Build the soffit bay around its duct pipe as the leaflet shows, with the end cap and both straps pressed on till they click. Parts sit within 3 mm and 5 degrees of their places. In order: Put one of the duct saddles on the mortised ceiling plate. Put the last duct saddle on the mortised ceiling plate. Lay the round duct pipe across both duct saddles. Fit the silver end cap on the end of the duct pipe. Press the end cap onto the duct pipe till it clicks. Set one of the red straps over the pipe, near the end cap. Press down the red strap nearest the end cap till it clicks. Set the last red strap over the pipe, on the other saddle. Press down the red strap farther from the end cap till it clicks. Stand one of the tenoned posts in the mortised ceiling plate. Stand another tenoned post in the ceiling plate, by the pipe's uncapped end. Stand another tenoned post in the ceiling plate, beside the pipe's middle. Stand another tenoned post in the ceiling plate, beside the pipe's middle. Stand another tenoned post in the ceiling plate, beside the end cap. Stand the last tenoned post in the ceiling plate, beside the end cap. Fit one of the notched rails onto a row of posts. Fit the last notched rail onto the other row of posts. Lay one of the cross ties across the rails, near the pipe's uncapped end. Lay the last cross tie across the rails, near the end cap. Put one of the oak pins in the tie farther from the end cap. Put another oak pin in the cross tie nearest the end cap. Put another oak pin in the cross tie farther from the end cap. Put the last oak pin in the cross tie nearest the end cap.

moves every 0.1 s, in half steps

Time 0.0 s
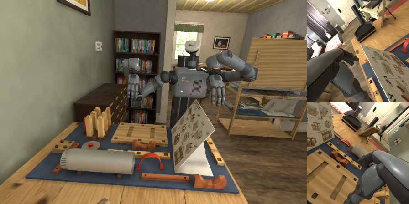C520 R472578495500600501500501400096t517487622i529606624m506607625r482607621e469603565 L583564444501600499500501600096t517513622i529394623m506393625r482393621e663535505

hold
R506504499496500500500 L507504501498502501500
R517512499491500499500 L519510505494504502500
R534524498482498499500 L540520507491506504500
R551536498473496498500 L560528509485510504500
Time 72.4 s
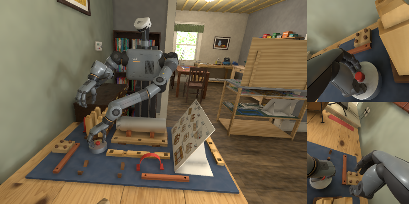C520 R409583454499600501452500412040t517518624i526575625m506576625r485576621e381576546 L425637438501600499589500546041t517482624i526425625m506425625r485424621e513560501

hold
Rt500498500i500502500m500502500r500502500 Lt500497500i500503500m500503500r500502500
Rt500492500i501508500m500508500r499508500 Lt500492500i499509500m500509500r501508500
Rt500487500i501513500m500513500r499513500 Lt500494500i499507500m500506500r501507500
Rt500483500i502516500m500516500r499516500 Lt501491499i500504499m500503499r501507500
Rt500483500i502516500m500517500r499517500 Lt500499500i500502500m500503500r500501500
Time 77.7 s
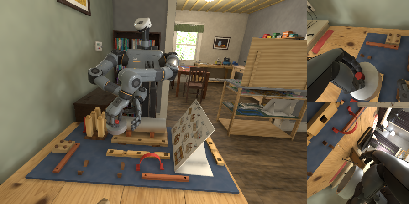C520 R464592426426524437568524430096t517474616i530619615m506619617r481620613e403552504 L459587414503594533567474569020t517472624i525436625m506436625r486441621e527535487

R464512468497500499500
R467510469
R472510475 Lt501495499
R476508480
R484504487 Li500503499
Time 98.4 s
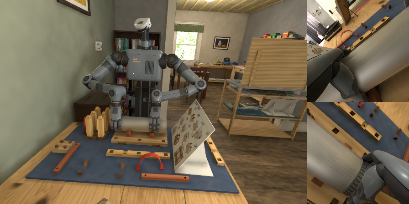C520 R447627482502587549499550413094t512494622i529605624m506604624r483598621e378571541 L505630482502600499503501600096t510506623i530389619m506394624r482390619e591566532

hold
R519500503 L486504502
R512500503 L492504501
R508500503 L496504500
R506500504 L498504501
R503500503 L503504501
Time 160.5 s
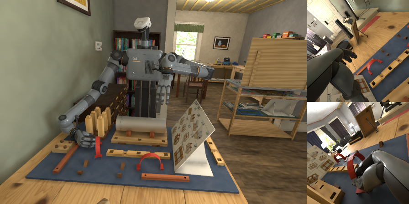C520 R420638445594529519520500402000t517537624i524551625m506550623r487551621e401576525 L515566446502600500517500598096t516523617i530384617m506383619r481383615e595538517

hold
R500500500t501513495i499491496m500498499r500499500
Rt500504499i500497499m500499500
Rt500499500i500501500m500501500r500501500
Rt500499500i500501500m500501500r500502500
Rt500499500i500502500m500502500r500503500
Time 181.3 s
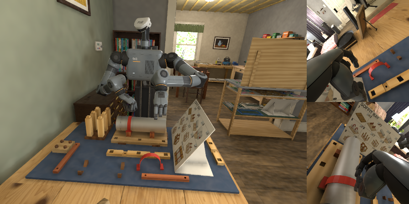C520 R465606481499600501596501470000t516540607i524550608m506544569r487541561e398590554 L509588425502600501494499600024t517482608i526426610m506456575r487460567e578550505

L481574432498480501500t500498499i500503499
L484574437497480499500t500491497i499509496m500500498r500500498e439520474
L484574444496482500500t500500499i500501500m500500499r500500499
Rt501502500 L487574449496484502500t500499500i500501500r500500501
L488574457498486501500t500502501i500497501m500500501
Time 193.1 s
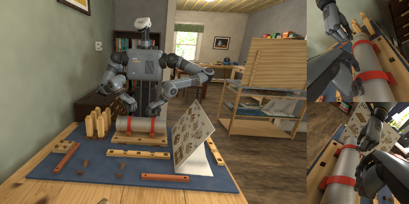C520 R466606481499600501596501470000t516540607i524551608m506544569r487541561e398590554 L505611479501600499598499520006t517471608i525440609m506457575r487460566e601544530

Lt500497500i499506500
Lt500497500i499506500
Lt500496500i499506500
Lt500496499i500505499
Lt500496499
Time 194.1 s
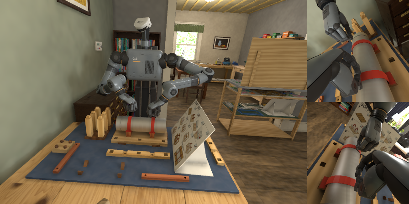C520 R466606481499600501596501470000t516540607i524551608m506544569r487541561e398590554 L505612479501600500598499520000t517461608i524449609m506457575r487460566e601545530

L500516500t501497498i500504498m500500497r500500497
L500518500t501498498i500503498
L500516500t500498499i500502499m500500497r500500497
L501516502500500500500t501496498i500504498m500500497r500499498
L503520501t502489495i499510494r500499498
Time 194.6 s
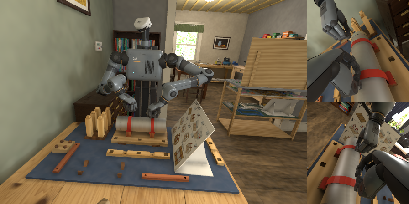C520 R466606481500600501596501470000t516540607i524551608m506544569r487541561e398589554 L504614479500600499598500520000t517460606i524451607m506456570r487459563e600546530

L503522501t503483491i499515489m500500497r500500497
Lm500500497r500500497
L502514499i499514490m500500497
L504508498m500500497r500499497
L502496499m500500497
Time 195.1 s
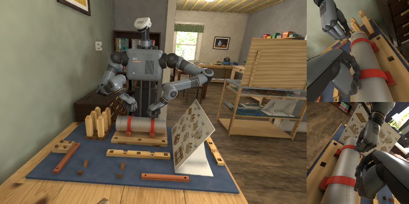C520 R466606481499600501596501470000t516540607i524551608m506544569r487541561e398590554 L505615480500600500598500520000t516459605i524452607m506456566r487459558e600546530

L502486499m500499498r500499498
L499478498m500499498r500499499
L500480500t505487494i499512492m500499499
L501488502t505488494i499511492
L500494500t504490495i499509494m500500501
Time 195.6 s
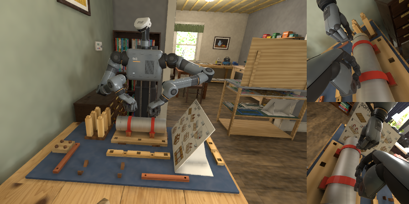C520 R465606481499600501596501470000t516540607i524551608m506544569r487541561e398590554 L505611479501600500598500520000t515457606i524452607m506455564r486457557e601544530

Lt504492496i499507495m500500502r500500501
Lt504491496i499508495r500501502
Lm500500499r500500501
Lt503495497i500505496m500500497r500499498
Lt502499499i500501499
Lt501502500i500498500
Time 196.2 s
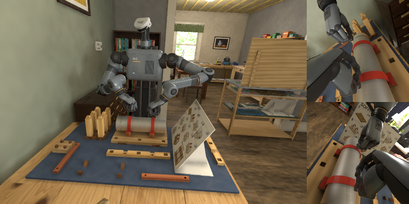C520 R466606481499600501596501470000t516540607i524551608m506544569r487541561e398590554 L505610479500600500598500520000t515459607i524451608m506455563r486457556e601544530

Lt501501500i500499500m500500503r500501502
L500496500m500501504r500502503
L500484500m500501505r500501504
L500474500r500501503
L500472500m500500502
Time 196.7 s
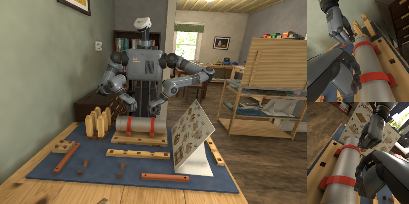C520 R466606481499600501596501470000t516540607i524551608m506544569r487541561e398590554 L505608479500600500598500520000t516460607i524449608m506456567r487458560e601542530

L499476503
Lt501499499i500501499
L502496499
hold
hold
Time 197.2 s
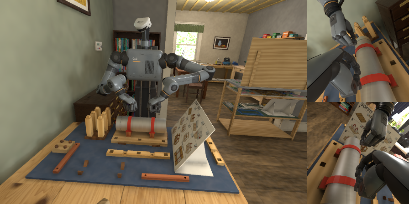C520 R466606481499600501596501470000t516540607i524551608m506544569r487541561e398590554 L505604479501600500598500520000t516460606i524449608m506456568r487459561e602541530

Lt501499500i500500501
Lt500505507i501491510m500501509r500501503
Lt499522516i502471518m500497529r501503519
Lt500543516i504457515m500466551r499482551
Lt501544507i504456503m500442544r496447556
Lt502529500m500449524r495434536
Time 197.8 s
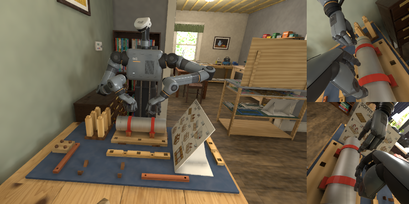C520 R466606481499600501596501470000t516540607i524551608m506544569r487541561e398590554 L505604479501600500598500520066t516499625i528405627m506427620r486443613e602541530

Lr496457510
Lt501505499m500486500r498484499
Lm500491499r499491498
Rt501502500 Li500502501m500498499r500495499
R492494501499500498500i500498500 L495494498t500495502i499511502m500508500r500504499
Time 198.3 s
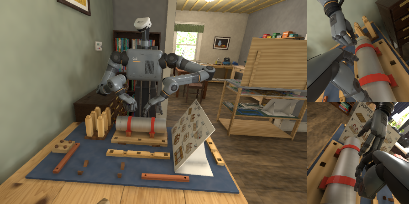C520 R466606481499600501596501470000t516540607i524551608m506544569r487541561e398590554 L505604479500600500598500520096t517512622i529394623m506395625r482395621e602541530

R481488502498500496500 L486484493500502500500t500489501i498517501m500512500r501511500
R464476502497502493500i500498499 L466476482500504500500t499488501i499513500m500512500r501511500
R447464503495504489500 L442476471500506500500t500490501i499510500m500512500r501512500
R430454504496504486500i500499499e481496537 L422482462500506500500t500494499i499511500m500512500r501511500
R419448504496504485500t501501499e484496538 L413488455500506500500t500495499i499511500m500512500r501511500
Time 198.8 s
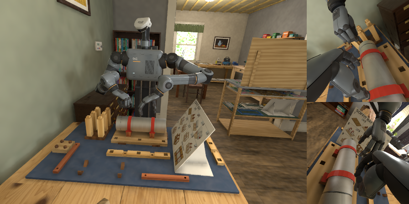C520 R455598482508600497595492468000t516540607i524550609m506544569r487541561e393589560 L494599473500600500599500516067t517498624i527415625m506414625r484413621e594546520

R417446505495506483500 L407494455500508500500t500492499i500504500m500505500r500505500
R415444506495506483500 L405496456498508501500t500490500i500503500m500504500r500505500
R415442506495504483500 L404496463497508499500t500498500i500501500m500501500r500504500
R415444506493504483500 L401496473497508499500t500494500i499506499m500505499
R417446505493506483500 L399496483498508501500t500499500i500501500m500501500
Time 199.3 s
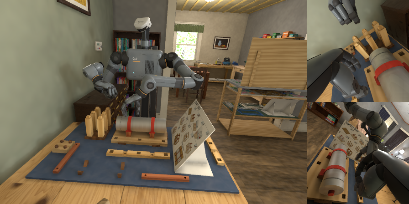C520 R433583483523597490590475465000t516540607i524550608m506544569r487541561e389587568 L468598462501600500600499509050t517489624i526423625m506422624r485421621e571553502

R415446506495506483500e496498502 L398496490498508501500t500496500i500499500
R422446505495504483500e497498493 L397496499498508501500t500494499i500501500m500501500
R428452505496504485500e493496488 L397496508498508501500t500486498i500507499m500504499
R442462503497504488500e482488495 L402498514498508501500t500498500i500501500m500501500
R461474501499502492500e470480506 L405500517499508503500t500504500i500496500m500498500
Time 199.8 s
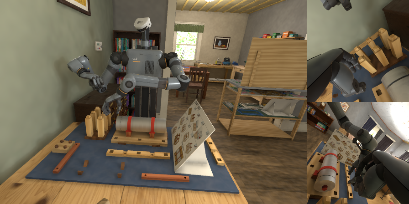C520 R413569484536592484584460463000t516540607i524550608m506544569r487541561e387586568 L440598462502600499600498501036t517478623i526427624m506425624r485422621e546553493

R479486502e473480509 L412504518499506503500t500506501
R492496501e487492506 L418510516498506501500
Re496498502 L436516512
L460520508499502503500
L482516503499502503500
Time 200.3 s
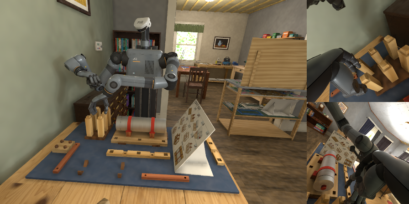C520 R410568484538591484583459462000t516540607i524550608m506544569r487541561e384583570 L421601466502600499600498496046t517484624i526422624m506422624r485422621e528553493

hold
L502502499
hold
hold
L501510497
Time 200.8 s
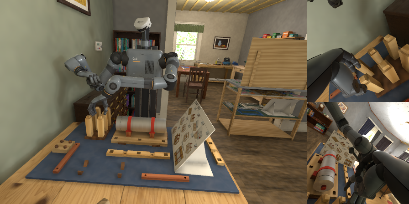C520 R410567484538591484583459462000t516540607i524550608m506544569r487541561e384583570 L420602466501600499600499495046t517484624i526422624m506422624r485422621e527553493

L501524497
L503538497
L501544497
L501542497
L500534500
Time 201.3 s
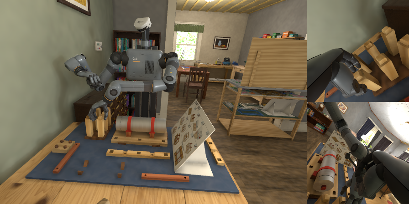C520 R410568484538591484583459462000t516540607i524550608m506544569r487541561e384583570 L421611465501600499600499495046t517484624i526422624m506422624r485422621e526557495

L500522500
hold
L500502500
hold
Lt500498500r500501500
Lt500493500i499505501m500506501r501506500
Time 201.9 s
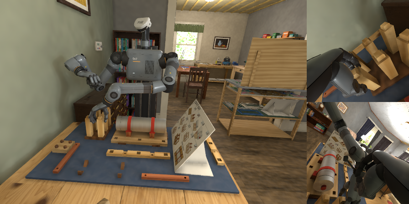C520 R410567484538591484583459462000t516540607i524550608m506544569r487541561e384583570 L421614465501600499600499495045t517484624i526422624m506422624r485422621e526558496

Lt500487500i499511501m500511501r501512500
Lt500488500i499512500m500512500r501512500
Lt500496500i499506500m500505500r501506500
Lt501491497i500505498m500502498r500503500
Lt502479493i499510497m500504497
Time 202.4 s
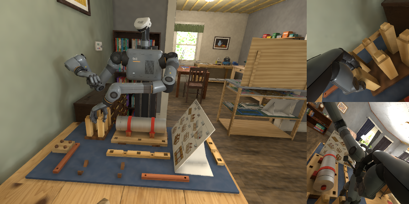C520 R410567484538591484583459462000t516540607i524550608m506544569r487541561e384583570 L420614465501600499600499495029t517476624i526431625m506431625r486434621e526558496

Lt503469488i499516494m500508496
Lt503472490m500509497
L500488500t504472490i499518495m500512497r500502500
L500474500
L509458496
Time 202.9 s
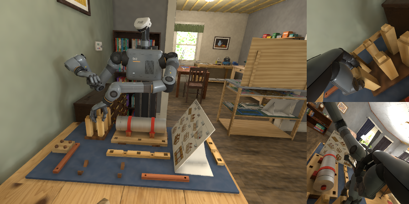C520 R410568484538591484583459462000t516540607i524550608m506544569r487541561e384583570 L420612465501600499600499495026t516473623i526430625m506430625r486436621e526557495

L525446492
L550452480e550480485
L578472469e567486489
L596490461e577494497
L601496456e576498504
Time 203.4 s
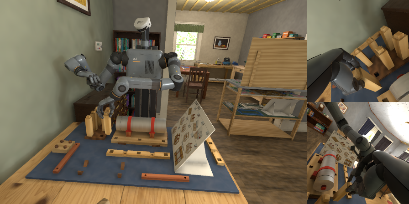C520 R410567484538591484583459462000t516540607i524550608m506544569r487541561e384583570 L436603459501600498600499495026t516473623i526431625m506430625r486437621e541553493

L600498459e573496508
L600498464e572492510
L600500470e571492513
L604498473
L605498481
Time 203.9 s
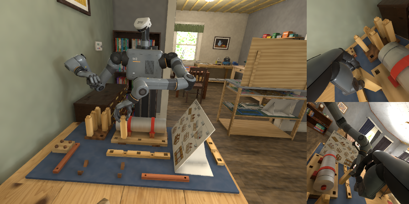C520 R410568484538591484583459462000t516540607i524550608m506544569r487541561e384583570 L463602450501600498600499495026t516473623i526431625m506430625r486437621e561552496

Ri500500499 L606498487
Rt501501499 L604500494
L605498501t506472490m500512496
Ri500499500 L605498507
L603500512e567476545
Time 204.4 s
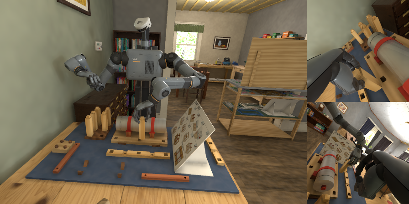C520 R410567484538591484583459462000t516540606i524551608m506544569r487541561e384583569 L492602449501600498600499495026t517473623i526431625m506430625r486437621e580550506

L603502517
L599502516500502500500
L592506517
L585510516
L568518510
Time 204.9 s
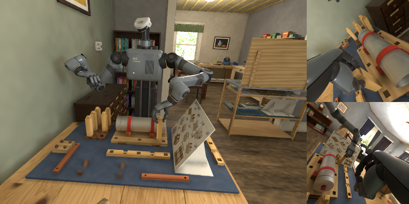C520 R410567484538591484583459462000t516540606i524551608m506544569r487541561e384583570 L518603454501600498600499494026t517473623i526431625m506430625r486437621e595544519

L542522506
L521518504
L507508501501500497500
Ri500498499
hold
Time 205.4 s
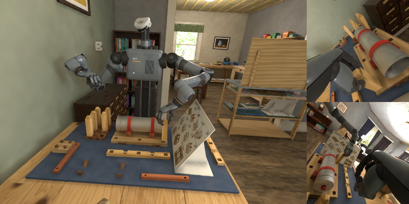C520 R410567484538591484583459462000t516540606i524551608m506544569r487541561e384583570 L524606455502600499600498494026t517473623i526431625m506430625r486437621e597544522

hold
L501500502499500503500
L502500506496500506500
L502504506496500506500
L502510504
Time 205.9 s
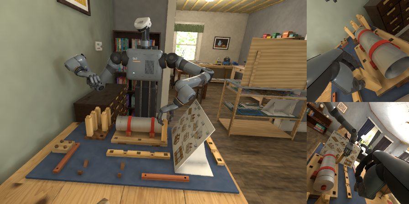C520 R410567484538591484583459462000t516540607i524550608m506544569r487541561e384583570 L524607455498600496600501494026t517473623i526431625m506430625r486437621e598544524

L501514502501500502500
L500516500
L500514500
L500512500
Rt501502500 L501508502
